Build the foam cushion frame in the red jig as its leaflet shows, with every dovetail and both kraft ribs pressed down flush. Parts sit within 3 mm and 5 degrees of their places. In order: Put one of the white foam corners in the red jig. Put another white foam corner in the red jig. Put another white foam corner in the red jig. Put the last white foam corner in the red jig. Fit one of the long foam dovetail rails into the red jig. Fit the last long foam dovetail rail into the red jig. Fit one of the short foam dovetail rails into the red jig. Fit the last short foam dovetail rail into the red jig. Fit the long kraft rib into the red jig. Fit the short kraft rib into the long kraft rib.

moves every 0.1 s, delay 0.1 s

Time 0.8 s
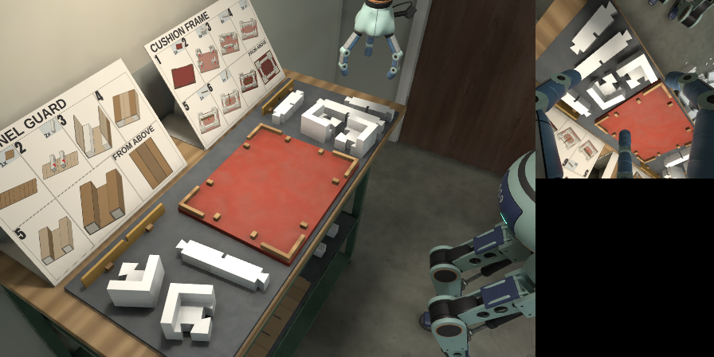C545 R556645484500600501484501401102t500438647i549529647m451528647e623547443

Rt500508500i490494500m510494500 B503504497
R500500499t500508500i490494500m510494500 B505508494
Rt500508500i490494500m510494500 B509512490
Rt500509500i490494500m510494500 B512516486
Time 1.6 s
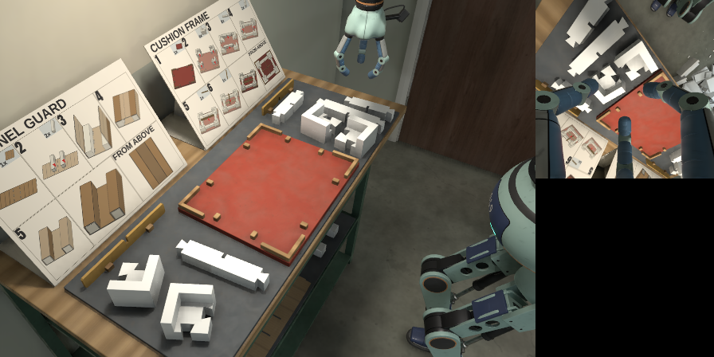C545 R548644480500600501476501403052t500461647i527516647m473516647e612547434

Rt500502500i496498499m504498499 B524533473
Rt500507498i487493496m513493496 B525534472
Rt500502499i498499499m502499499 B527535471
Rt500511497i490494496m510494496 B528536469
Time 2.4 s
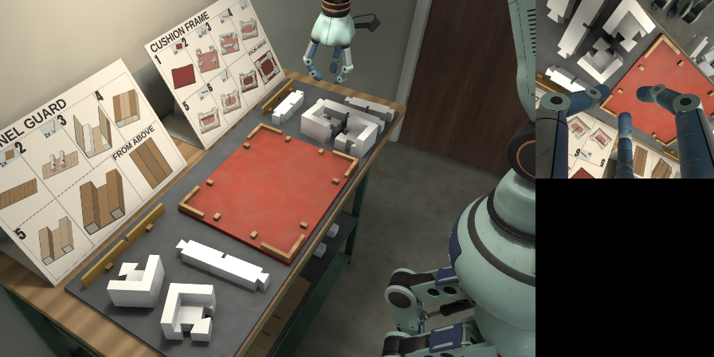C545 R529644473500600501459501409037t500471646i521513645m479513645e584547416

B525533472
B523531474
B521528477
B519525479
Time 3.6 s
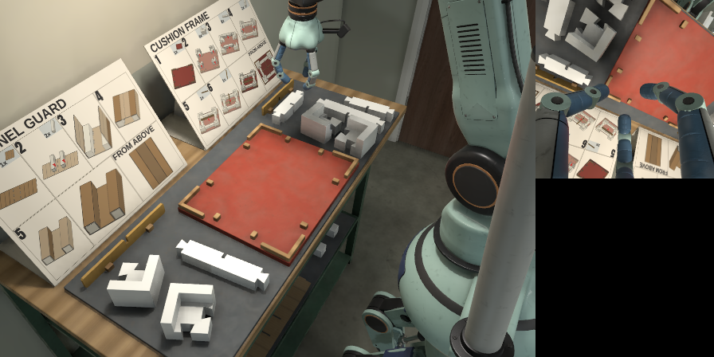C545 R515645471500600501447501415043t500470646i526514647m474514647e561547407

hold
hold
R502500504500507500500
R504502510500515500500
R508510519500527500500
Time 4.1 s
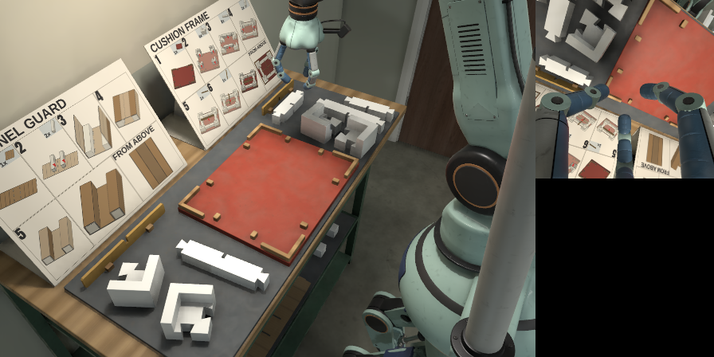C545 R515645472500600501441501419043t500470646i526514647m474514647e561547408

R511521526500538500500
R512535529500543500500
R511546529500542500500
R509551522500533500500
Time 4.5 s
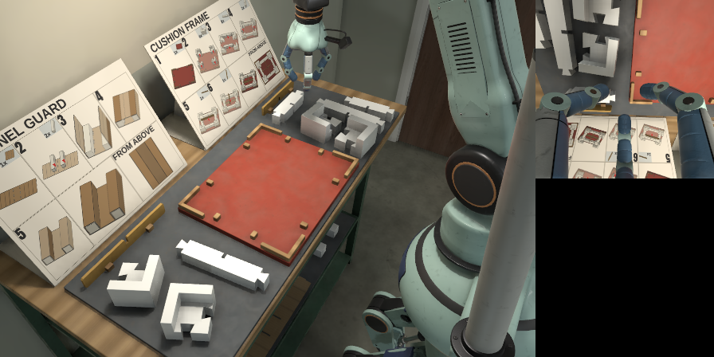C545 R520656483500600500407500463044t500470646i526514647m474514647e557553419

R506549513501521500500
R503539506501510500500
R501527501
R500514500
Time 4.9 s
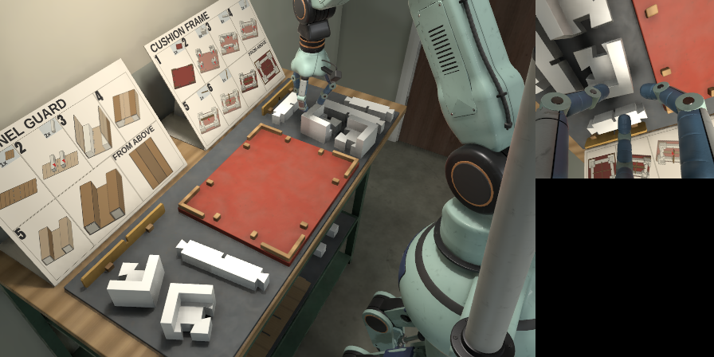C545 R522675489500600500401500490044t500470646i526514647m474514647e554560428

hold
R500500500500500500500
R500499499
R500500500t500505500i495498500m505498500
R500506500
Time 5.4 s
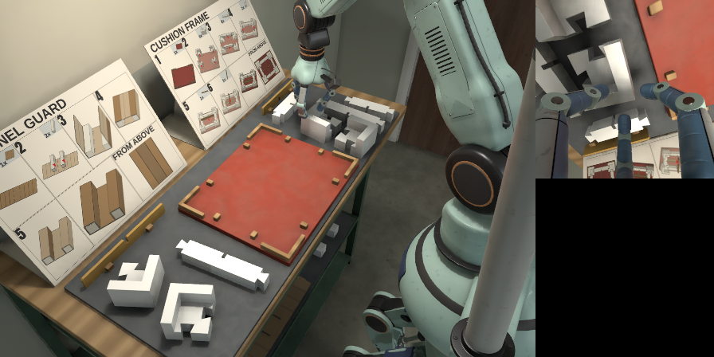C545 R522677488500600500401500490043t500470646i526514647m474514647e553561428

R500513500501500500500t500505500i495498500m505498500
R500516500t500505500i495497500m505497500
R500515500t500505500i495497500m505497500
R500510500t500505500i495497500m505497500
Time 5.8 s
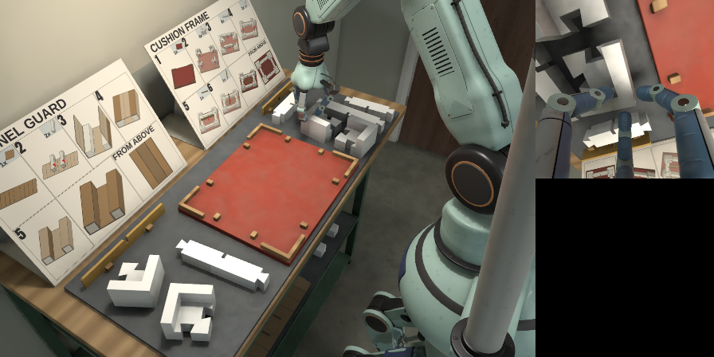C545 R522683488500600501401500490030t500477646i520512647m480512647e552563431

R500505500t500505500i495497500m505497500
Rt500499500i499499500m502498500
Rt500503499i495497498m505497498
Rt500506497i491495495m509495495
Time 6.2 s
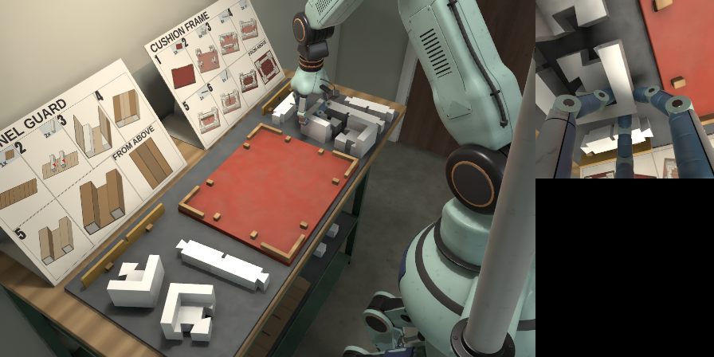C545 R522685488500600501401500490022t500480646i516510647m484509647e552564431

Rt500507497
Rt500505498i493496497m507496497
Rt500504498i495497497m505497497
R500499500500501500500
R499491500500502500500
R497481500500505500500i495496498
R489476498500515499500
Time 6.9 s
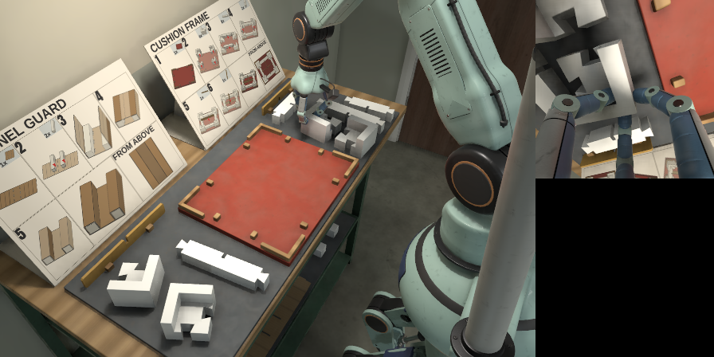C545 R522682488500600501400500492023t500480646i516510646m484510646e552562429

R480476497499526498500
R471485497499537497500
R467495496499544497500t500505498i493496497m506496497
R465500495498547497500t500506498m507495497
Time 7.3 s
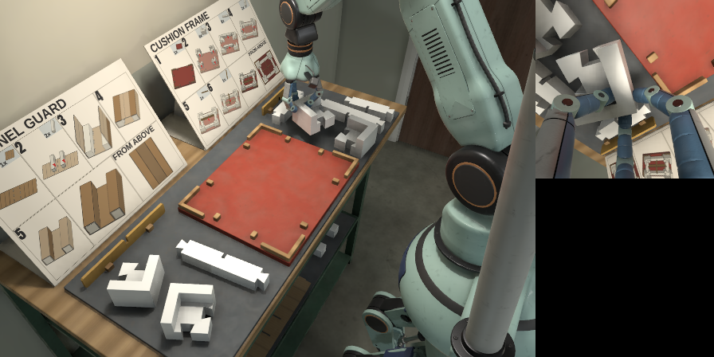C545 R512674487503600499407503536023t500480646i517509646m484510646e548563428

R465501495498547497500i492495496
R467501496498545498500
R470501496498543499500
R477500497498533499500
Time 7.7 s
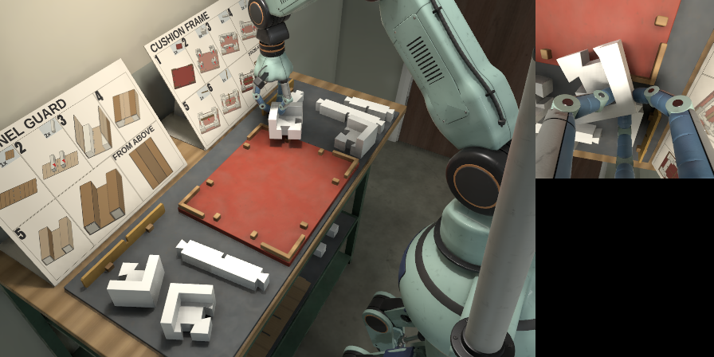C545 R497674485505600494452508587022t500480646i516509646m484509646e541570430

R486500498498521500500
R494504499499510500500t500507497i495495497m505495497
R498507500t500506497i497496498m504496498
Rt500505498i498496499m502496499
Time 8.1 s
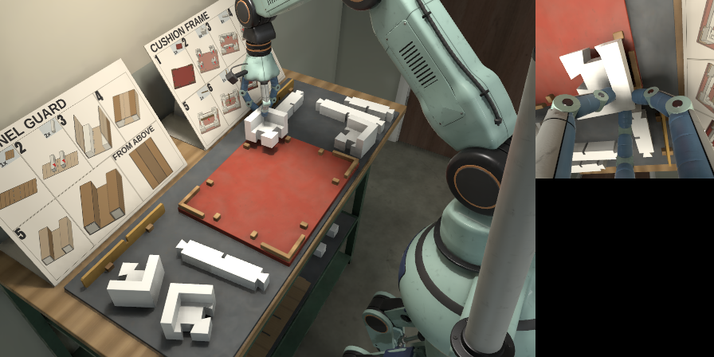C545 R492675484503599490477510597018t500482646i514508645m486508645e539573432

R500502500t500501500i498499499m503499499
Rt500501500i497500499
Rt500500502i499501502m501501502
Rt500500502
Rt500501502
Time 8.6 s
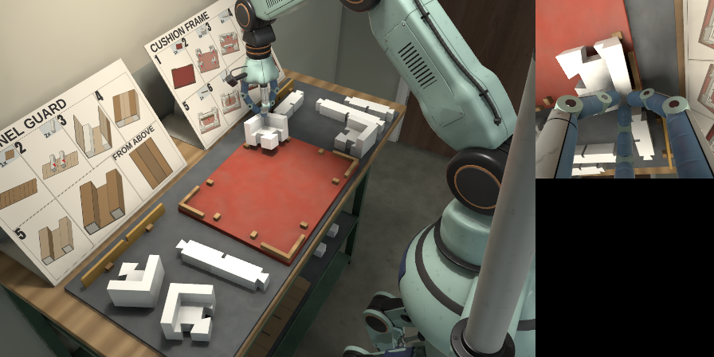C545 R492676484503599490477510597010t500485645i511506645m490506645e539573432

R500498500t500488501i512507502m487508502
R500491500t500481500i519511501m480512501
R500486501498501499500i515509500m484509500
R500489504492502498500t500494500i507504500m493504500
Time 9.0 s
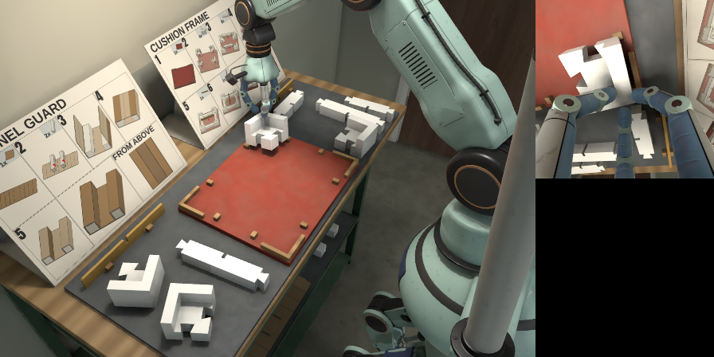C545 R492673484503599490477510597038t500472647i522513647m477513647e539572431

R499496506488502497500
R500504504492502497500m501499500
R500507501
Rt500501500
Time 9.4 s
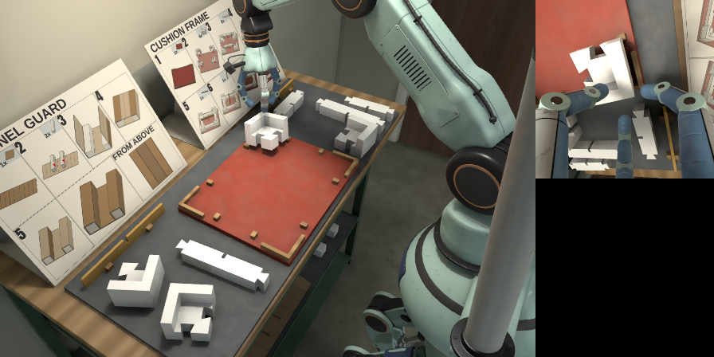C545 R492672486507597478481523595045t500470647i526515647m474515647e538579436

hold
R500500500
hold
R500502499500500501500t500505500i495497500m504498500
R502508497
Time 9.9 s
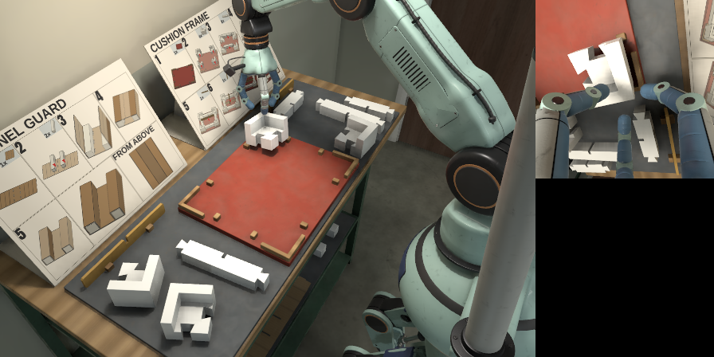C545 R492673485506597478481522595044t500471647i526515647m474515647e538579436

R503514496501500502500t500505500m504498500
R502516496t500505500i495497500m504498500
R501513497t500505500i495497500m504498500
R500509498t500505500m504498500
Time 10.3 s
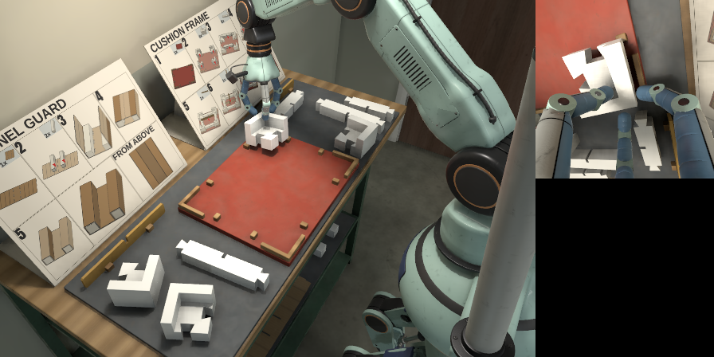C545 R493679484504598479480521596031t500477647i520512647m479512647e538579436

R500505499t500505500i495497500m504497500
Rt500501500i495497500m504497500
Ri500500499m505497500
Rt500504498i496497497m503498498
